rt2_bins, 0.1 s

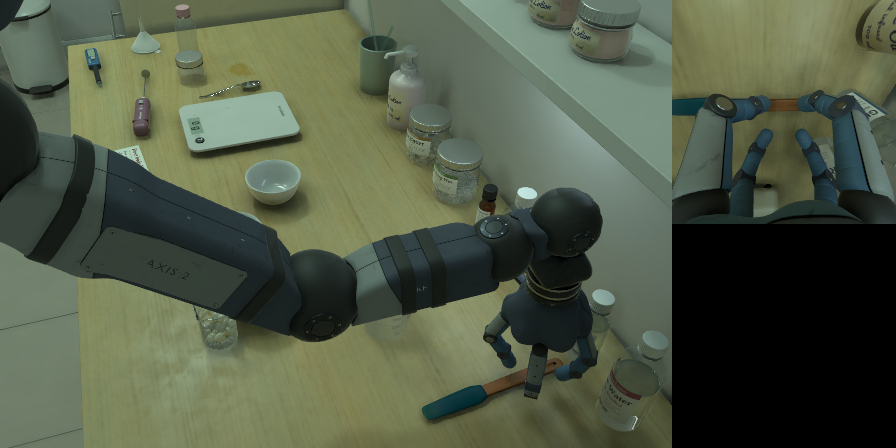R 542 -52 34, 10 -1 -100, 78 -62 8, 48, tips 0 -32 147, 32 0 147, 0 32 147, -32 0 147. Base. Camera 137 -450 723, 24 71 -66, 95 -31 0

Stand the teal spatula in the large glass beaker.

0 129 130 125 128 133 128 174 128 128 128 128 128 128 128 128 128 128 128 128 128 128 128
